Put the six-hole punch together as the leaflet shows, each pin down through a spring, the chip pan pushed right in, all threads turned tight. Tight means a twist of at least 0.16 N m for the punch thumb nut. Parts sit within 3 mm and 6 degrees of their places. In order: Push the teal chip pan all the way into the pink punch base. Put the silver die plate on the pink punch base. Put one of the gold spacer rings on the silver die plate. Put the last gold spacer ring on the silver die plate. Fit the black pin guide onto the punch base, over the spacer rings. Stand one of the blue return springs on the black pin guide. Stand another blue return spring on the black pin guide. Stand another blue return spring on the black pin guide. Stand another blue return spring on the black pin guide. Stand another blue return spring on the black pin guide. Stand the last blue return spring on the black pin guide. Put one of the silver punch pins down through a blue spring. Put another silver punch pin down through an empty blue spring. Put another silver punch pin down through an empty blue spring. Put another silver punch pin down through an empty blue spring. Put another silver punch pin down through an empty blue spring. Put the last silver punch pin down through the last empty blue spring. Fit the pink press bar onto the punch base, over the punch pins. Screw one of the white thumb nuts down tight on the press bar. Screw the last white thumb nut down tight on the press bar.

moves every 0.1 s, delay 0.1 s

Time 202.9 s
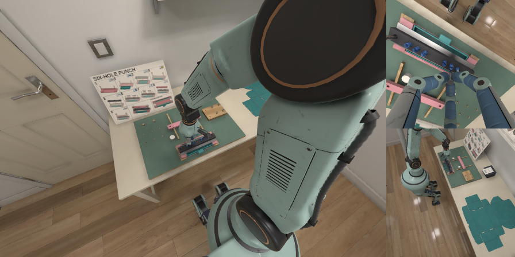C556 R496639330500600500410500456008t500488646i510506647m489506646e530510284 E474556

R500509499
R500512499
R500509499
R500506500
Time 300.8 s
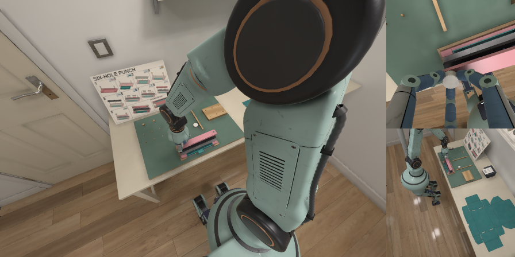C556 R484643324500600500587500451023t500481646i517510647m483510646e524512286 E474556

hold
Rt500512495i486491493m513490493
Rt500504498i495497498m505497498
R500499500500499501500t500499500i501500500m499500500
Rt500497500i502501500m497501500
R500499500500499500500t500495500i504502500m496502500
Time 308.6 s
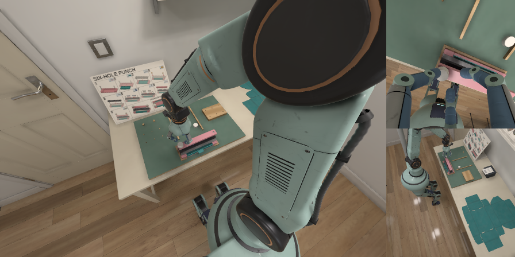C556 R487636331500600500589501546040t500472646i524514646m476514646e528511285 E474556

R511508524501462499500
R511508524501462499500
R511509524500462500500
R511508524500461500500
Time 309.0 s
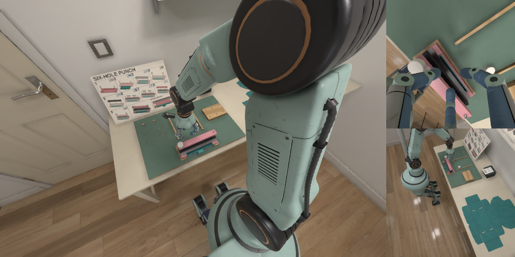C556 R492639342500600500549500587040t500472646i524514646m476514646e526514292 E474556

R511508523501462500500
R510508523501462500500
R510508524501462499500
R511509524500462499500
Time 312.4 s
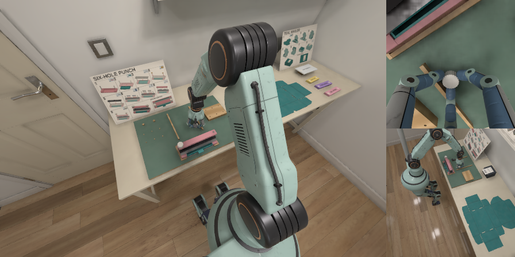C556 R504663369500600501417499556024t500480646i517510646m483510646e523532318 E474556

R501478498500497500500
R505467495500487500500
R512462488500471500500
R517465483500458500500
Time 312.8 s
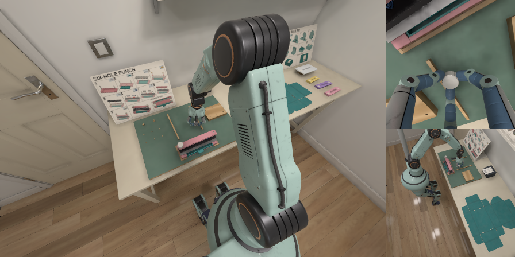C556 R506653367499600501409499542024t500480646i516509645m483510646e527524309 E474556

R518474481500454499500
R519482481500452499500
R519487481500451499500
R519490481500451499500
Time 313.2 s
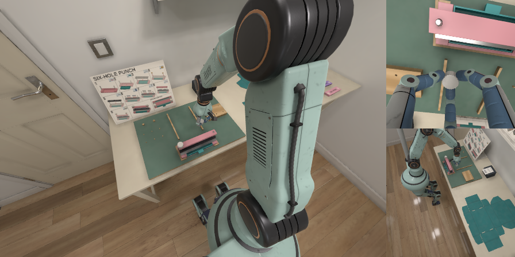C556 R514642359499600501404499473024t500480646i516509645m483509646e532516299 E474556

R519491480500450499500
R519491480500450499500
R520492481500451499500
R518498483500456499500
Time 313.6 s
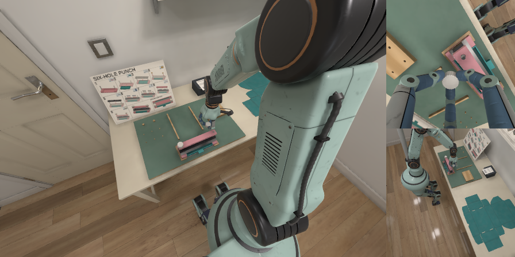C556 R522638350499600501448500415024t500480646i516509645m483509646e536511290 E474556

R514506486500465499500
R508508491500476500500i485490491
R503504497500490500500
R501501499
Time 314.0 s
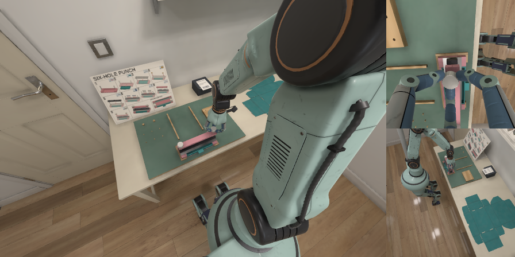C556 R528640345499600501491501400024t500480646i517509645m483510646e537510289 E474556

hold
hold
hold
R500502500
R500505499499500499500
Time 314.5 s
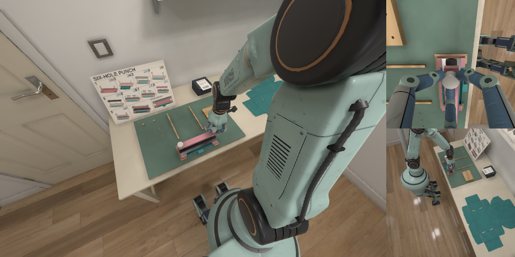C556 R528640345499600500491500400024t500480646i517509645m483510646e537511289 E474556

R500505499
R500504500
hold
hold
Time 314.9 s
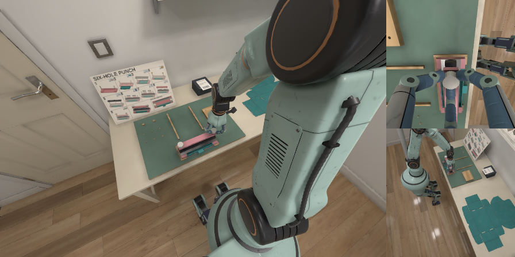C556 R528642345500600500491500400023t500480646i517509646m483510646e537511291 E474556

hold
R500501499500513500500
R500501499500528500500
R500501500499543500500i484492492m516488491
R500501500499553500500
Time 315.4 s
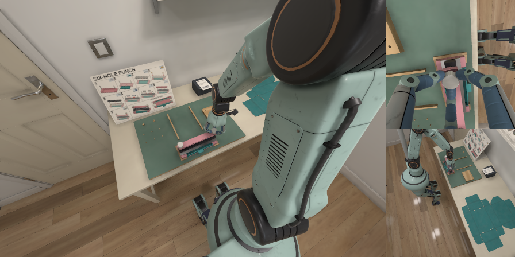C556 R528642345500600500463500407023t500480646i517508645m484511646e537511291 E474556

R500501500500558500500
R500501500500559500500
R500501500500559501500
R500501500500559501500i483493492
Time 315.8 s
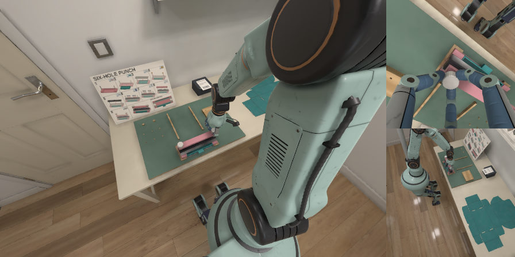C556 R528642345501600500405501468023t500480646i517509646m484511646e537511291 E474556

R500501500499559500500
R499501500499558500500m515487490
R499501501500559501500
R500501501500558501500
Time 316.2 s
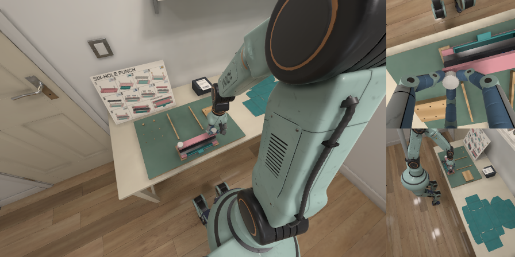C556 R528642345501600499415501553023t500480646i517509646m483510646e537511291 E474556

R500501501500559500500
R500501501500558500500
R500501501500559500500
R500500501500559500500
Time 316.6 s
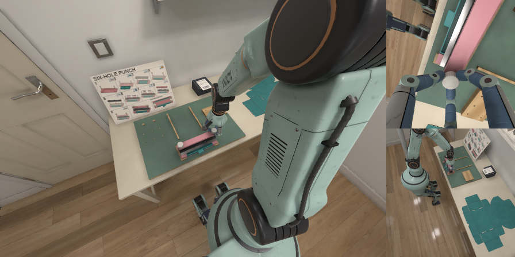C556 R528642345500600499489501599023t500480646i517509646m483510646e537511291 E474556

R500500501500558500500
R501501501501559500500
R501500501501559500500
R501500500500559500500
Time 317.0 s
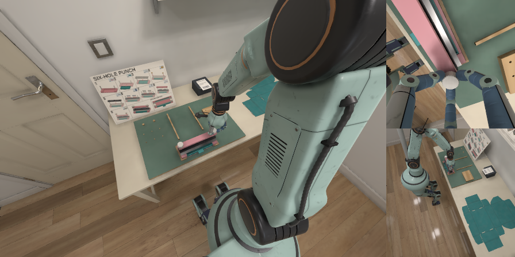C556 R528642345500600499571501571023t500480646i517509646m483510646e537511291 E474556

R501500500500558500500
R501500500500558500500
R501500500500559500500
R501500500500558500500
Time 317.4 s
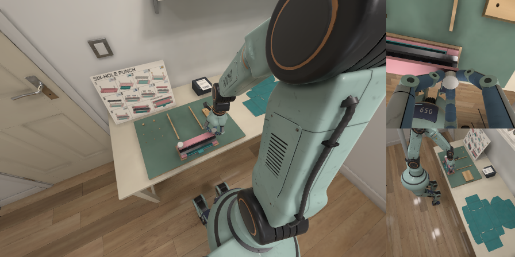C556 R528642345499600500599501489023t500480646i517509646m483510646e537511291 E474556

R500500500500558499500
R500500499499557499500
R500500499499548500500
R500500500500536500500
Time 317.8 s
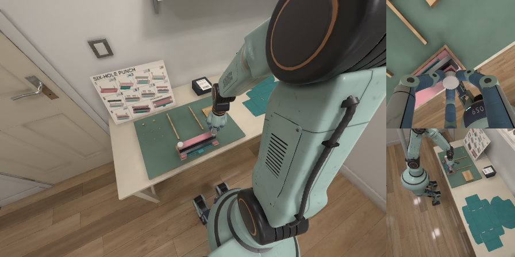C556 R528642345500600500558500418023t500480646i516509646m483510646e537511291 E474556

R500500500500519500500
hold
hold
Rt500510495i487495494m512490493
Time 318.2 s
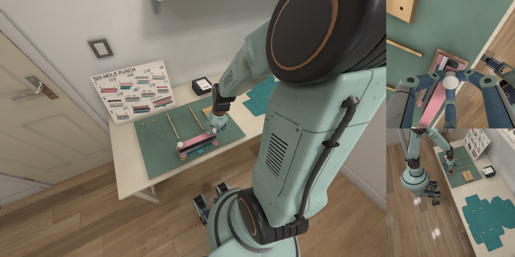C556 R528642345500600500536500407023t500480646i516509646m483510646e537511291 E474556

Rt500504498i496498498m504496498
Rt500499500i501500500m499500500
R500500500500499500500t500497500i503501500m498502500
Rt500497500i503502500m497502500
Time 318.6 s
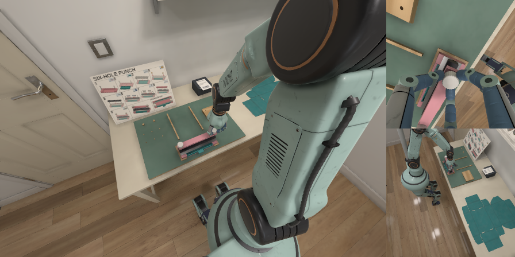C556 R528642345500600500537500407028t500478646i518510646m481511646e537511291 E474556

R500501500500497500500i502501500
R500500500500486500500i502501500
R500500500500472500500t500499500i502501500
R500500500500458500500t500498500i502501500m499501500
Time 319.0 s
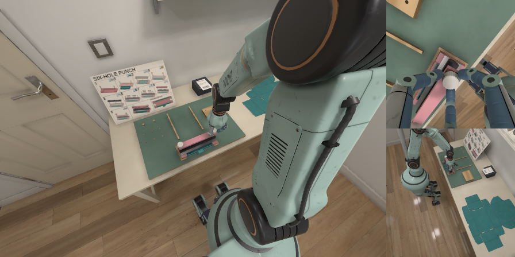C556 R528642345500600500557500418033t500476646i521512646m479512646e537511291 E474556

R500500500500447500500t500498501
R500499500500443500500
R500500500501442500500
R500500500501441500500i500501500
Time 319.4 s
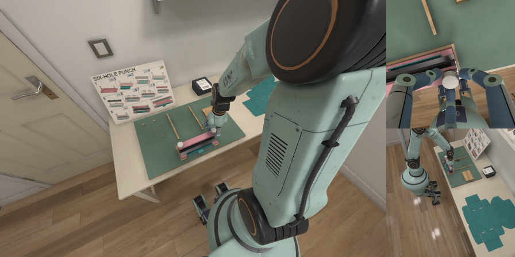C556 R528642345500600500599500487036t500474647i522512646m478513646e537511291 E474556

R500500500500442500500
R500499500500441500500
R500500500500442500500
R500500500500441500500
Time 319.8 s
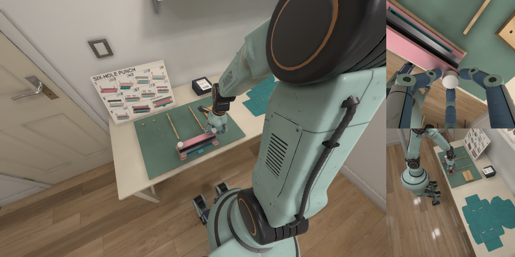C556 R528642345500600500572500569036t500474647i522513646m478513646e537511291 E474556

R500500500500442500500
R501500500500441500500
R500500500500442500500
R500499500500442500500
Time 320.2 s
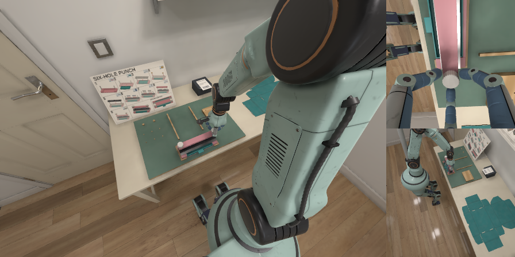C556 R528642345500600499492501600036t500474647i522513646m478513646e537511291 E474556

R500499500500441500500
R500500500500442500500
R500500500500442500500
R500500500501442500500
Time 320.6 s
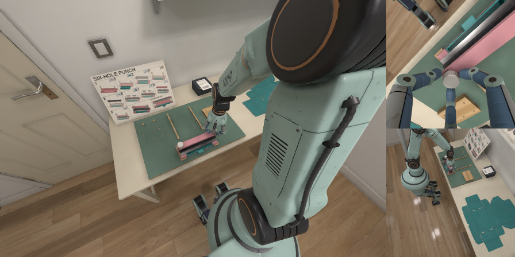C556 R528641345500600499418501557036t500474647i522513646m478513646e537511291 E474556

R500500500501441500500
R500500500500441500500
R500500500500442500500
R500500500500443500500
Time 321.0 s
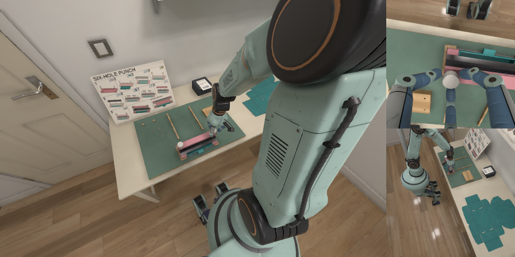C556 R528641345500600500404500471036t500474647i522513646m478513646e537511291 E474556

R500499500500441500500
R500499500501442500500
R500500500501444500500
R500500500500453500500
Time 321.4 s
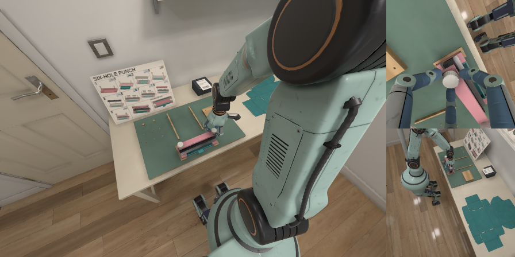C556 R528641345500600500462500407036t500474647i522513646m478513646e537511290 E474556

R500500500500466500500
R500500500500481500500
hold
R500500500500499500500
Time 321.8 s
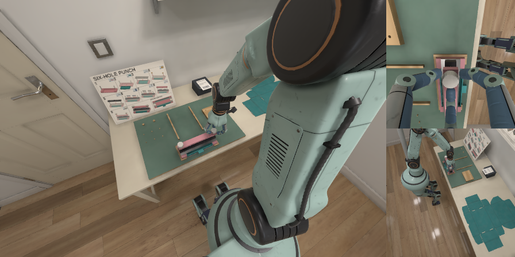C556 R528641345500600499494499400036t500474647i522513646m478513646e537511291 E474556

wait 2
Rt500505500i497498500m503498500
R500500500500501500500
Rt500505500i497498501m503498501
R500500500500501500500t500505500i497498500m503498500
